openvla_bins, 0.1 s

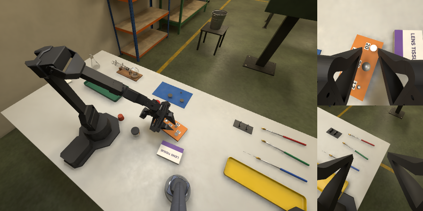R 672 193 405, 10 -15 98, 99 -6 -11, 66. L 66 100 661, 61 59 53, -37 81 -46, 30. Camera 661, 0 -61 -79

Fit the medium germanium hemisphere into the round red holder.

128 128 128 128 128 128 255 128 129 129 128 127 129 116
